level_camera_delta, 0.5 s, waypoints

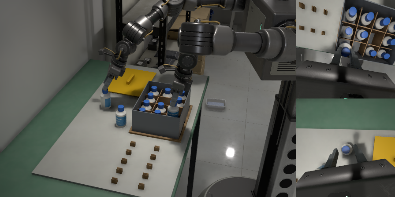R -175 855 1512, -46 89 0, 1 0 100, 48. L 120 811 1308, -21 98 6, 26 0 96, 26. Base. Camera 1824, 1 52 85, 100 -2 0

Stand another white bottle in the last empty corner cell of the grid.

R499519500500500500500 L500560500500500500491 B500500500
